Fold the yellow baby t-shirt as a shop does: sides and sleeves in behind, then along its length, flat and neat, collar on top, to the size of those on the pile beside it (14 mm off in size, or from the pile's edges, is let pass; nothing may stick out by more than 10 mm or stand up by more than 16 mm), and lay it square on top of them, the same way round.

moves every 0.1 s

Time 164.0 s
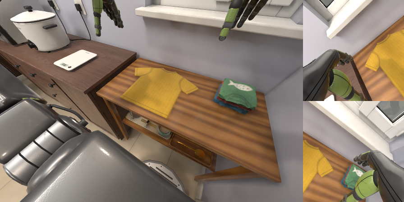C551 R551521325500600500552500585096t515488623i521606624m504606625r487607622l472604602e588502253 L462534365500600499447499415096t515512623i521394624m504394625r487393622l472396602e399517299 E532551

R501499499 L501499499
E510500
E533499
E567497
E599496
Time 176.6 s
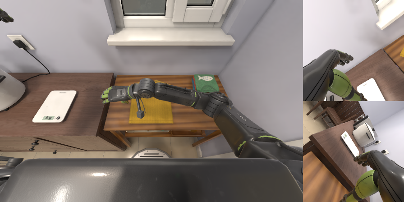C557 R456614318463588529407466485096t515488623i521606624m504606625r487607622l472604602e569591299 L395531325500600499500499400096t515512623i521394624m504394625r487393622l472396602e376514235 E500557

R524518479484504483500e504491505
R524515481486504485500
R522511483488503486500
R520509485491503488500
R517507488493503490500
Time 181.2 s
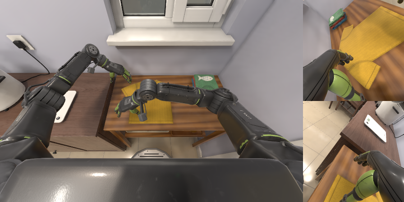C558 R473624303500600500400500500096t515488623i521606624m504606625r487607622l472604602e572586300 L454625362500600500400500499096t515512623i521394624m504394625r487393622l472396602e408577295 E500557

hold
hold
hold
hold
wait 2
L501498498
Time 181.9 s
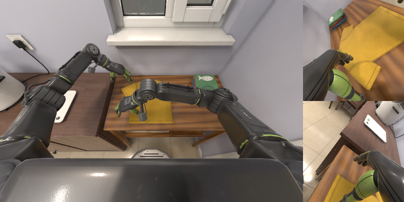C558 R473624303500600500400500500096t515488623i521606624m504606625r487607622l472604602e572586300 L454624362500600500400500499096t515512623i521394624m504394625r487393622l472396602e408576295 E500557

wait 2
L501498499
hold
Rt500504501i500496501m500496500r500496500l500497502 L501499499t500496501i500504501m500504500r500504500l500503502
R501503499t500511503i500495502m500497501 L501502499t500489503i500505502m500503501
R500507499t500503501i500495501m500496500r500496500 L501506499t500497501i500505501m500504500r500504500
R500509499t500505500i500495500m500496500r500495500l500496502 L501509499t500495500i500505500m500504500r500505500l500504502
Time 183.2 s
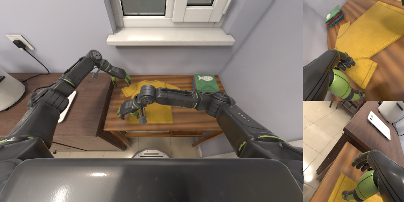C558 R473633303500600500400500500063t515508625i521585625m504586625r488585622l472588609e571590298 L454633362500600500400500500063t515492625i521415625m504414625r488415622l472412609e410580294 E500557

R500513499t500509500i500489500m500488500r500490500l500489500 L500512499t500491500i500511500m500512500r500511500l500511500
R500512499t500509500i500488500m500491500r500490500l500492500 L500511499t500491500i500512500m500509500r500510500l500507500
R500509499t500509500i500495500r500495500 L500509499t500491500i500505500r500505500l500504500
R500507499t500503500i500495500m500495500r500495500l500496500 L501507499t500497500i500505500m500505500r500505500l500504500
R501504499t500504500 Lt500496500
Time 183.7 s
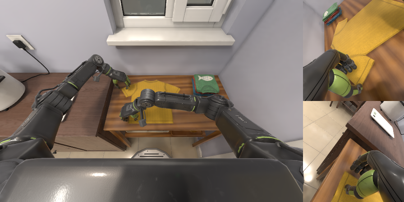C558 R472638303500600500400500500038t515521625i521573626m504573625r488574622l472575609e571593296 L453639362500600500400500499038t515480625i521427626m504427625r488426622l472425609e411582294 E500557

R501501499t500509498i500494499m500497499 L501500499t500493498i500505499l500502500
Rt500502499i500499500m500499500l500499500 Lt501482496i500510498m500504499
Lt500499500i501500500m500501500
Lt500505501i500497501m500499500
R501501499t500499501 L501500499
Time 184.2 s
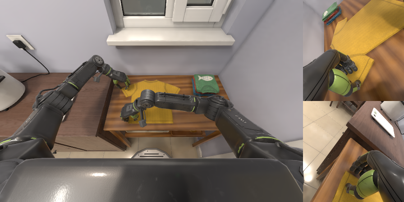C558 R472639303500600500400500500031t515524624i521570626m504570625r488571622l472573609e571593296 L453639362500600500400500499026t515473624i521432625m504431625r488430622l472427609e411582294 E500557

R501503499 L501502499m500499500
R500504499 L500504498
R500504500 L500505498
R500504499 L500504499
R501503499 L501503499
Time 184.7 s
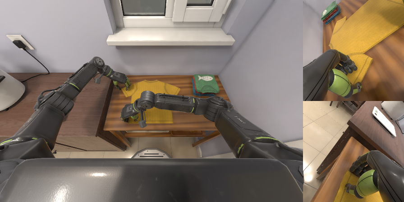C558 R472642303500600500400500500031t515523625i521570626m504570625r488571622l472572609e571594295 L453642362500600500400500499031t515476624i521431626m504430625r488430622l472427609e412583294 E500557

R501501499 L501501499
R501500499
hold
Rt500500499
hold
R501501499 L501500499
R501502499 L501501499
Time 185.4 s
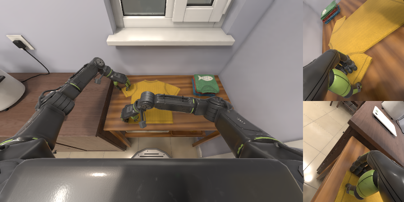C558 R472643303500600500400500500032t515523624i521570626m504570625r488571622l472572609e570594295 L453643362500600500400500499031t515476624i521431626m504430625r488430622l472427609e413583294 E500557

hold
hold
Ri500499500r500496500l500496500
Rt501505499i500496499m500498499r500494500l500494500
Rt501510498i500494498m500497499
R501501499t501512498i500493498m500497499r500497500 L500500499
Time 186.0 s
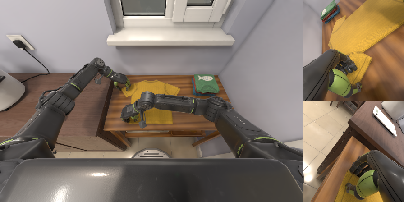C558 R472643303500600500400500500025t515527623i521566624m504568625r488566622l472567609e570595295 L453643362500600500400500499031t515476624i521431626m504430625r488430622l472427609e413583294 E500557

R501500499t501508499r500498500l500499500 L500501499
Rt500502500i500499500r500498500l500498500
Rt500498501i500501501m500499500r500498500l500497500
R500499499t500496501r500498500
Rt500496501i500501501m500499501r500498500
Rt500495502l500499500
Rr500499500 L501500499
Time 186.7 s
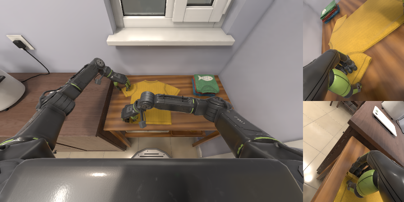C558 R472643303500600500400500500019t515531623i521564625m504566625r488561622l472563609e570595295 L453644362500600500400500499031t515476624i521430626m504430625r488430622l472427609e413584294 E500557

Rr500499500l500498500 L501501499
Ri500499500m500499500r500498500
Li500499500
Rt500498500
Rm500499500r500499500l500499500 Lm500500501
Rt500499500 Lt500498500i500501500m500502501r500503500l500502500
R502500499t500504500i500497500m500498500 L502500499t500495500i500503500m500501500r500506500l500506500
Rt501512497i500493498m500496499 L503500499t501487497i500507499m500503499l500506500
R502500499t502519494i500489497m500494498 L503500499t502480494i500511497m500505498r500504500l500505500
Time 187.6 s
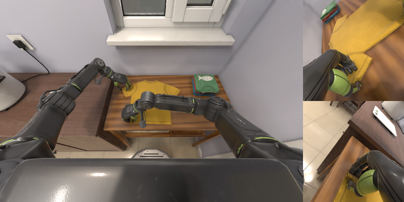C557 R472643303500600500400500500012t515534623i521560624m504562625r488559622l472561609e571595295 L454644362500600500400500499022t516470624i521434625m504432625r488435622l472432609e413584294 E500557

R503500499t502516494m500495498r500498500l501498500 L504500498t501482494i500510497m500506498r500503500l500503500
R503499499i499494498m500496499 L504500498i500507498r500503500l500503500
R503499499t501509497i499493498r500498500l500498500 L503499499t500495499m500503500l500503500
R503499499t501509497i499492498m500497500 L504498499i499504499m500502500r500502500
Rt501510496m500497499r500498500l500498500 L504498499t500495499i499505499m500502500r500502500l500502500
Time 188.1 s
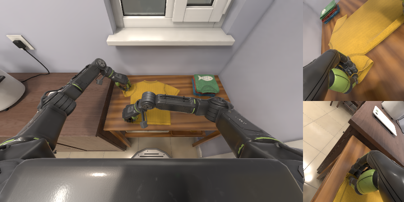C558 R473643303500600500400500500001t516542621i520558624m504558624r488556622l472558609e572595295 L455644362500600500400500499001t516455619i521441623m504438623r488438622l472437609e414584294 E500557

R502499499t501511496i500490497m500496499r500498500l500498500 L504499499t500494498i500507499m500503500r500503500l500503500
R503499499m500496499r500498500l500498500 L504499499t501494498
L503499499t501493498i500508498m500503500r500503500l501502500
Rt501512496i499490497m500496499r500498500l500498500 Lt501492497l501502500
Rt501513495 Lt501491497i499508498m500502500r500502500l500502500
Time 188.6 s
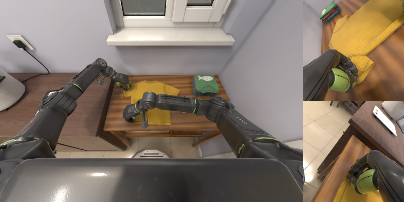C558 R474643303500600500400500500000t516542622i521557625m504557625r488553622l472555609e572595295 L456644362500600500400500499000t516455621i521442624m504443623r488443622l473441609e414584295 E500557

Ri499489496m500495498 Li499509497m500502499r500502500l500502500
Rt502514495i500488496r500498500l500499500 Lt501490496l500502500
Li500510497m500503500r500502500
hold
Rt501515494m501495498l501499500 Ll500501500
Rr500499500 Lt501488495i499510496m500503499r500501500l500502500
Rl500499500 Lr500501500
Ri499487495m500495498l500499500
Li499511496r500501500
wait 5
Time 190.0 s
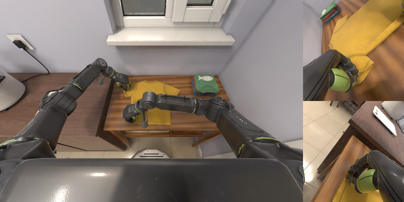C558 R474643303500600500400500500000t516542622i522556626m504555624r488551622l473552609e572594295 L456644362500600500400500500000t516456621i521443625m504445624r488447622l472445609e414584295 E500557

R501498499 L503495499
R502497499500500501500 L504489499500500501500
R502496500500500502500 L506485499500500502500
R503495499500500502500 L507484499500500502500
R503495499500500502500 L509483498500501502500
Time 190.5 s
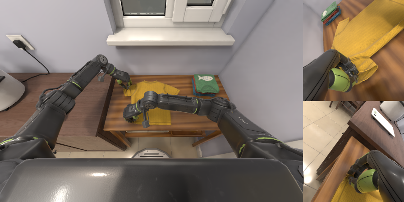C558 R474641303498600500400498500000t516542622i522556626m504554624r488551622l473552609e574594294 L458639362498600500400498500000t516456621i521443625m504445624r488447622l472445609e413582295 E500557

R503495499500501502500 L510483498500501502500e500491504
R503495499500501502500 L511483499500500502500
R504495499501500502500 L513483499500500502500
R505495499501500502500 L516483499500500502500
R505495499500500503500t501515494 L517483499500500503500
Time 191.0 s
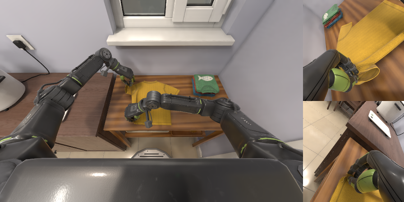C558 R476639303494600500400494501000t517542622i522556626m504554624r488551622l473552609e577594294 L465630362494600500400494500000t516456621i521443625m504445624r488447622l472445609e414579297 E500557

R505495499 L518484498
R505495499500500502500m501496499r500499500 L519486498501501502500
R505495499500500503500l500499500 L521489498500501503500
R506496499500500503500t501516493 L522490499500500503500
R507497499500501503500 L523491499500500502500
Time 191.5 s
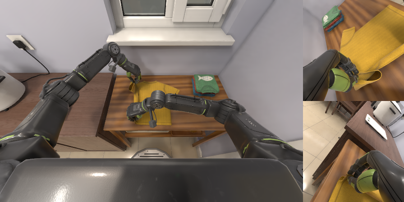C558 R478637303489599500401489501000t517542623i523556626m504553625r488550622l472552609e581594292 L476624362489599500401489501000t516456621i521443625m504445624r488447622l472445609e419576301 E500557

R506498499500501502500 L522494498500500502500
R503498499500500501500 L514497498
hold
R500499499
hold
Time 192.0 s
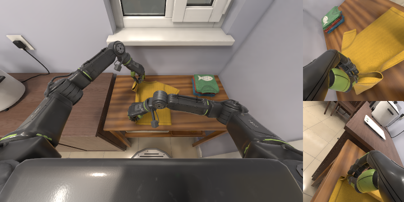C558 R479637303487599500401487501000t517542623i523557626m504553625r488550622l472551609e583594291 L481623361487599500401487501000t516456621i521443625m504445624r488447622l472445609e422575303 E500557

hold
hold
hold
R503499499500500501500 L510499499500500501500
R505499499500500502500 L520499499500501503500
R506499499500500503500 L524501498501501503500
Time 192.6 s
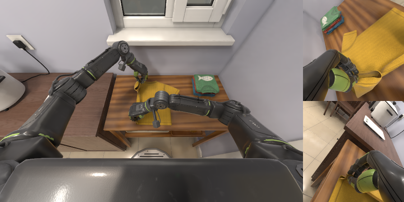C558 R481637303486599500401486501000t517542623i523557626m504553625r488550622l472551609e585594290 L485623361486599500401486502000t516456621i521443625m504445624r488447622l472445609e426575304 E500557

R506499499500501503500 L522504498501500503500
R506500499500501503500 L521507498500500503500
R505501499 L519508499
R504501499500500502500 L518509498500500502500
R504501499500500503500 L516511498500500503500e517499503
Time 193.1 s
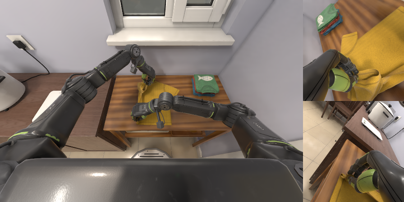C558 R483637303480598500402480502000t517542622i523557626m504553625r488550622l472551609e589595288 L496628361480598500402480502000t516456621i521443625m504445624r488447622l472445609e435576306 E500557

R504502498 L515512498e516499503
R503502498500500502500 L513512499501500502500
R502502499501500502500 L511513499501500502500
R502503500501500502500 L510514498500501502500
R502503499500500502500 L507513498
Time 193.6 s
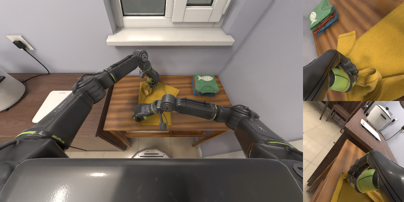C558 R484639303476597501403476502000t517542622i523557626m504554625r488550622l472551609e591596285 L503636361476597500403476503000t516456621i521443625m504445624r488447622l472445609e443576306 E500557

R502502499500501502500 L506512499501500501500
R501502499 L505512499501500502500
R501502499500500501500 L504510498
L502505499
L500501499
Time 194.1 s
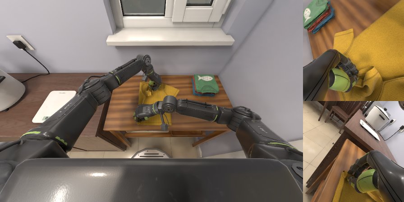C558 R485640303474597501403474503000t517542622i523557626m504554625r488550622l472551609e593596284 L505641361474597501403474503000t516456621i521443625m504445624r488447622l472445609e448578306 E500557

L499499499500500500500
hold
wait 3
R499499499
R498499498 L498499499
hold
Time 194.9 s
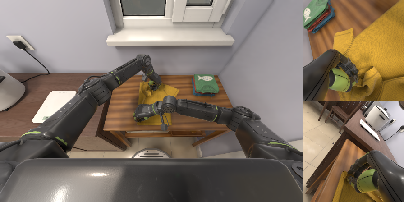C558 R485640303474597501403474503000t517542622i523557626m504554625r488550622l472551609e592596284 L504641361474597501403474503000t516456621i521443625m504445624r488447622l472445609e448578306 E500557

hold
L500498499
hold
Rt501516494m500496498
R501499500500500498500t500512495i498489496m500497498r500501500l500501500 L500499499500500498500t501491497i500509497r500499500l500499500
R502499500500500496500t499502499i498496498m500502500r500506500l500505500 L502498499500500496500t500502501i500502499m500497501r500495500l500495500
R503498499500500494500t498491501i499504499m500508500r500511500l500509500 L503498499500500494500t499512503i500496500m500493502r500491500l499491500
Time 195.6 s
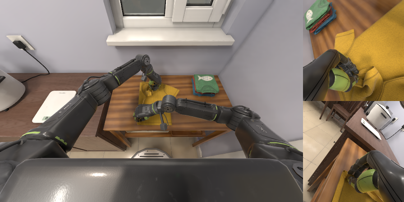C558 R486640303478598500402478503000t516541623i521557625m504555625r488553622l472554609e592596285 L505641361478598501402478503000t516457622i521443625m504443624r488444622l472442609e448578306 E500557

R504498499500500493500t499492502i499503500m500506501r500508500l500507500 L504498499500500493500t499512503m500494501l500493500
R504498498500500492500t499483502i500513500m500513501r500513500l500513500 L504499498500500492500t499517502i500489501m500490501r500490500l499489500
R505498499500500492500t500493501i500505501m500504501r500505500l500507500 L505498498500500492500t500506500i500496500m500497500r500497500l501497500
R505498499500500492500t500488500i500511500m500511500r500510500l499513500 L505498499500500492500t500511500i500490500m500490500r500490500l501490500
R505498499500500492500t500498500i500501500m500502500r500503500l500504500 L504498499500500492500t500502500i500498500m500498500r500497500l501497500
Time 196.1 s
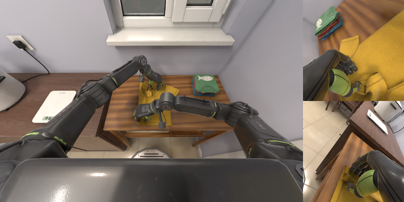C558 R489640303493600500400493503029t515525625i521569626m504569626r488568622l472571610e590594288 L509640361493600500400493503029t515475624i521431625m504431625r488431622l472429610e445581304 E500557

R504498499500500493500t500491500i500509500m500509500r500511500l500510500 L503498499500500493500t500509500i500491500m500490500r500490500l500490500
R503499499500500494500r500508500 L503498499500500494500t500507500
R502499499500500496500i500506500 Li500494500
L500499499500500499500
hold
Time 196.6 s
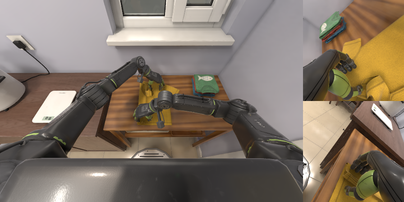C558 R491640303500600500400500503043t515518625i521576626m504576626r488577622l472578610e588592290 L510640361500600500400500503044t515482624i521424625m504423625r488424622l472421610e444583303 E500557

hold
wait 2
R502500498 L503500499
R505501498 L506502499
R506501498 L507502499
R506500498 L507502500
